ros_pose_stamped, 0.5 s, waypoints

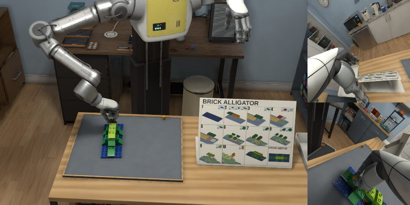R 356 -380 75, 1 2 -100, 8 100 2, 2, tips 16 37 134, 17 62 136, 7 49 68, -11 46 60. L 577 97 552, 0 0 -100, -100 0 0, 104, tips 9 10 133, 25 -112 135, 6 -113 135, -11 -113 131. Base. Camera 1781 -711 1222, -76 29 -58, 36 93 1
right_pose: {position: {x: 0.3564, y: -0.3802, z: 0.0748}, orientation: {x: 0.040, y: 0.999, z: 0.012, w: 0.006}}
right_gripper: {position: 0.0021}
right_thumb: {thumb_x: 0.0164, thumb_y: 0.0373, thumb_z: 0.1340}
right_index: {index_x: 0.0174, index_y: 0.0623, index_z: 0.1358}
right_middle: {middle_x: 0.0068, middle_y: 0.0488, middle_z: 0.0677}
right_ring: {ring_x: -0.0111, ring_y: 0.0463, ring_z: 0.0600}
left_pose: {position: {x: 0.5773, y: 0.0968, z: 0.5523}, orientation: {x: 0.708, y: -0.707, z: -0.001, w: 0.000}}
left_gripper: {position: 0.1037}
left_thumb: {thumb_x: 0.0088, thumb_y: 0.0099, thumb_z: 0.1331}
left_index: {index_x: 0.0249, index_y: -0.1125, index_z: 0.1348}
left_middle: {middle_x: 0.0065, middle_y: -0.1126, middle_z: 0.1353}
left_ring: {ring_x: -0.0114, ring_y: -0.1131, ring_z: 0.1313}
base: {forward: 0.0000, left: 0.0000, turn_left: 0.000}

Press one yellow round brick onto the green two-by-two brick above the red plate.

right_pose: {position: {x: 0.3559, y: -0.3803, z: 0.0651}, orientation: {x: 0.040, y: 0.999, z: 0.012, w: 0.006}}
right_gripper: {position: 0.0000}
right_thumb: {thumb_x: 0.0193, thumb_y: 0.0651, thumb_z: 0.1222}
right_index: {index_x: 0.0231, index_y: 0.0331, index_z: 0.1219}
right_middle: {middle_x: 0.0067, middle_y: 0.0483, middle_z: 0.0680}
right_ring: {ring_x: -0.0110, ring_y: 0.0461, ring_z: 0.0603}
left_pose: {position: {x: 0.5773, y: 0.0968, z: 0.5522}, orientation: {x: 0.708, y: -0.707, z: -0.002, w: 0.001}}
